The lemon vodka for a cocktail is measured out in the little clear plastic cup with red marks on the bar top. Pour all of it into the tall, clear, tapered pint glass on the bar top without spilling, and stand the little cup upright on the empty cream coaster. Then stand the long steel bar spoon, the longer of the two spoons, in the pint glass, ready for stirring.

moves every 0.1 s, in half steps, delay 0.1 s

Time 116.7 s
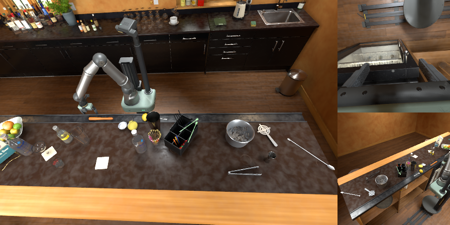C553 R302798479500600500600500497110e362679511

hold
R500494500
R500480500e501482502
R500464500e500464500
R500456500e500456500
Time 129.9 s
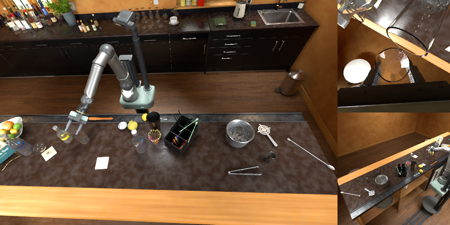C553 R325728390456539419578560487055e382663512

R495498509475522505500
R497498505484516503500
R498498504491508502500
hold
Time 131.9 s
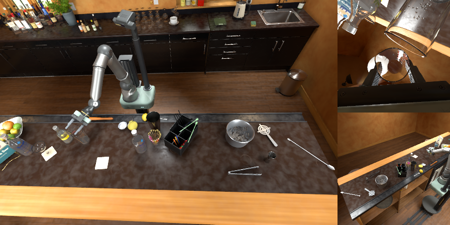C553 R324727391443524421573559466055e377664511

R502500499497494493500e493500508
R502498496500490487500
R504496492514480489500
R507498489529470495500
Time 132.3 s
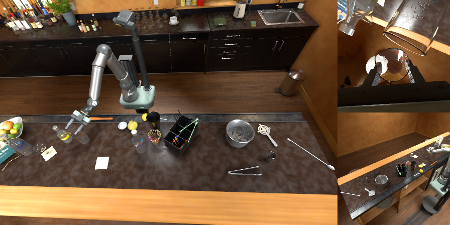C553 R325727391450528418579554471055e376663513

R510498490542462497500
R514496489551454500500
R517496489557450503500
R521498491556450509500
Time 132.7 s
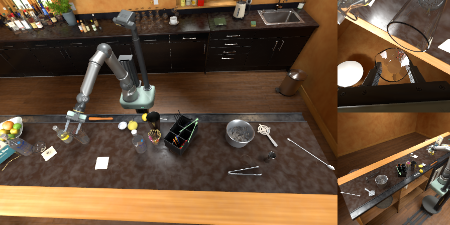C553 R327726388476556421581556515055e373664513

R527498491555450514500
R531500490554452518500e472518443
R539500481551452525500
R548500474550452529500
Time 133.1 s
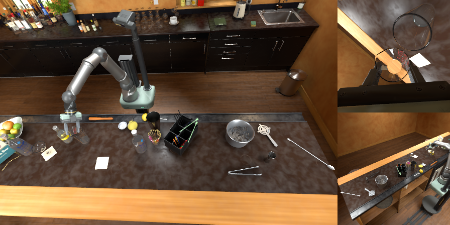C553 R333726386493583445559548565055e367668501

R550504470546452535500
R552510466541452539500
R554514462538452544500
R554516459535454546500
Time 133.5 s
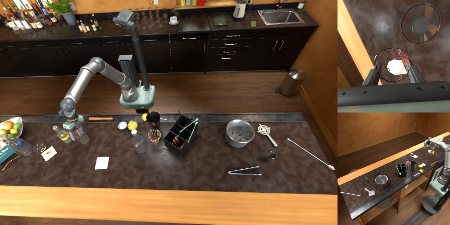C553 R344727379483594472517531593055e367676483

R553522454529456549500
R551530451525456550500
R545536454518462545500
R539544456510474535500
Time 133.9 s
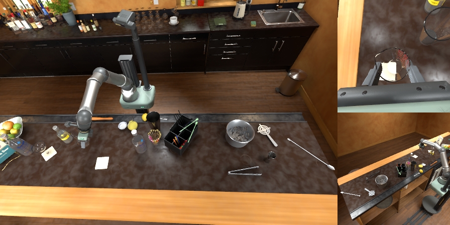C553 R356732369456588482477508597055e376684468

R536556455505486519500
R535572454501496507500
R530590460
R523596471500502500500
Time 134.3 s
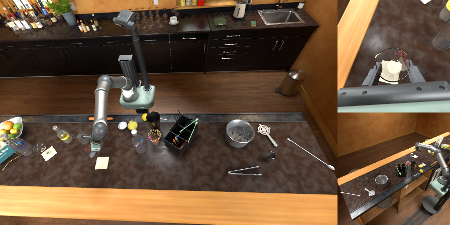C553 R363744360447583481468501595055e381690461

R515588483
R508576491
R505552496
R502534499
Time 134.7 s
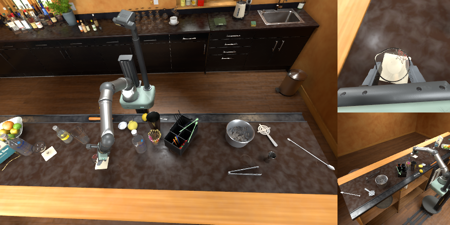C553 R366765355447583481469501595055e383699453

R500522500
R500516500
R500512500
R500510500
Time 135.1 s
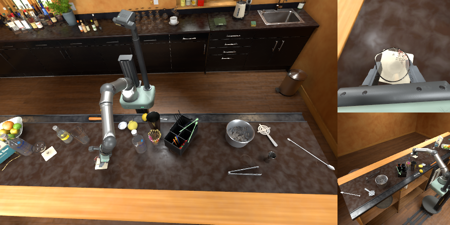C553 R367769355447583481469501595055e383699453

hold
R500502500
hold
hold
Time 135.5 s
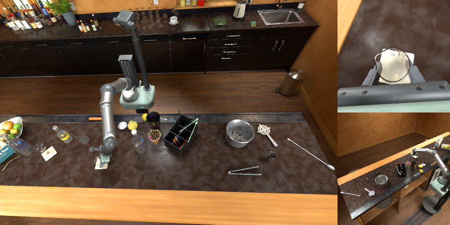C553 R367771355447583481468501595055e383700453

R500500500500500500525
hold
hold
hold
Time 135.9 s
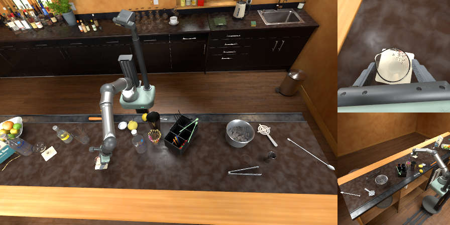C553 R367771355447583481468501595080e383700453

hold
hold
R503496500
R507488502
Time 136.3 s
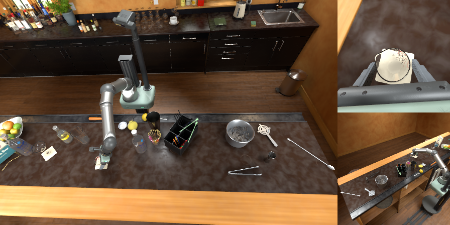C553 R367770355447583481468501595080e383700453

R515474506
R528452513
R539432520
R545424528499504498500
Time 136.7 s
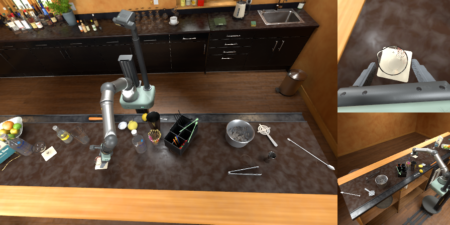C553 R370765357447583481468501595080e385697455

R546422532497510493500
R549422538492520483500
R552424545486532473500e496464537
R556430553485542466500e493464539
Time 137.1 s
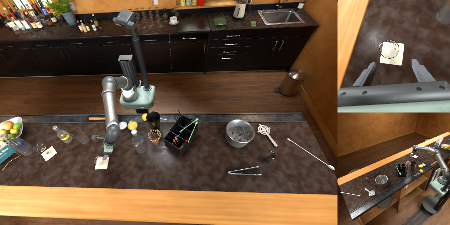C553 R382745365453586482480509598080e387687464

R557434557485548463500
R559438563488552463500
R561444569493552462500
R562450573494552464500
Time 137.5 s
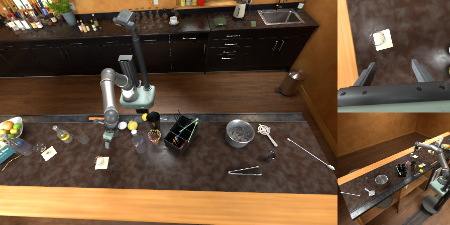C553 R395731378472595487520519596080e387679474

R563454578496550467500
R565460581500546472500
R564466582503542475500
R565472584504536476500
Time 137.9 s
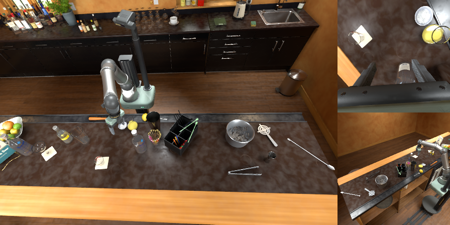C553 R409721395491599491557513581080e388671489

R564476585504530479500
R557482577504524486500
R547486565504516489500
R534492545502510493500
